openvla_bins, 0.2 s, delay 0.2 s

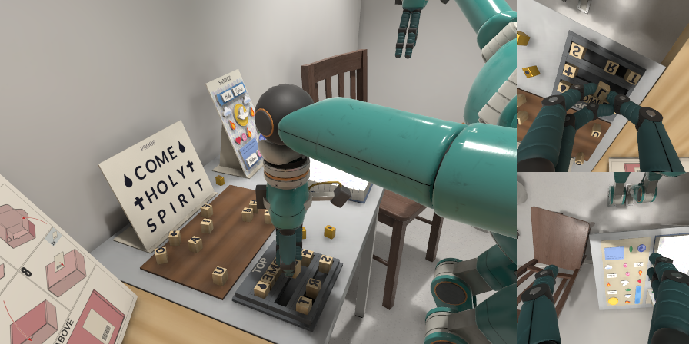R 391 -326 954, 4 88 47, -47 44 -77, 126, tips 0 -75 146, 12 74 147, -12 74 147. L 46 135 552, 6 86 50, -9 50 -86, 0, tips 0 13 146, 12 -16 147, -12 9 131. Base. Camera 1223, -4 -88 -47

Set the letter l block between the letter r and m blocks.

128 128 128 128 128 128 255 128 128 128 128 128 128 128 128 128 129 136 132 128 128 128 1 128 128 128 128 128 128 128 128 128 128 128 128
